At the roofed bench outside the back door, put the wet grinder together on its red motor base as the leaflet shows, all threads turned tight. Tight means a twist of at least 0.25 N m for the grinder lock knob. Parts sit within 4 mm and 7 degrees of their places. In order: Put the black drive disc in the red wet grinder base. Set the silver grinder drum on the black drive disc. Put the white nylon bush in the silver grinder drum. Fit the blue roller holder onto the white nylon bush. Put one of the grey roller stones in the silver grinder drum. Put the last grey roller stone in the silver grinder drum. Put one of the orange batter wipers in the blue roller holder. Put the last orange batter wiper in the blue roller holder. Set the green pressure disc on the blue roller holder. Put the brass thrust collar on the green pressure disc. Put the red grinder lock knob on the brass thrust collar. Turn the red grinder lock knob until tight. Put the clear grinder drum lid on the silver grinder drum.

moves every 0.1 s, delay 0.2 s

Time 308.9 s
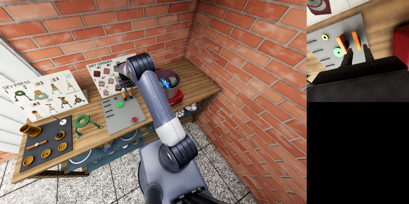C554 R450663396500600500590500543034e490561335

R500513500
R501508499
R501504499
hold
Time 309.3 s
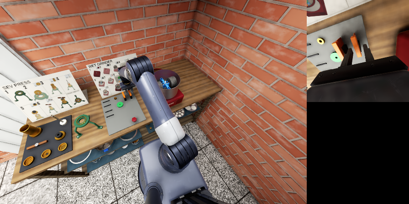C554 R450671397500600501590500544034e489565338

hold
R501498499500500500466
hold
hold
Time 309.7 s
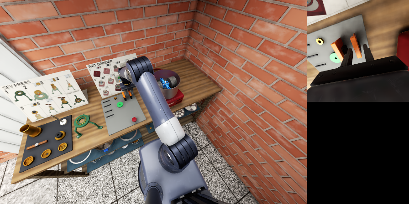C554 R450672397500600500590500544034e488566338

hold
hold
hold
hold
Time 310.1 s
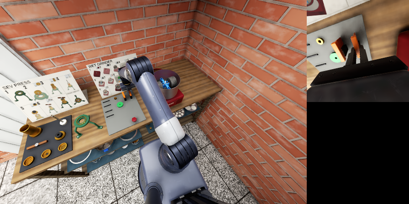C554 R450672397500600500590500544013e488566338

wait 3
R502499500
hold
hold
R502491500
R502481500
R502475500
R504472500
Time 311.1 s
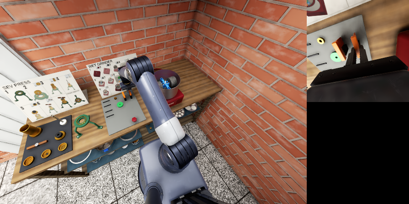C555 R450670397500600500590500544013e489565338

R509467501
R516463502
R527458504
R536454505
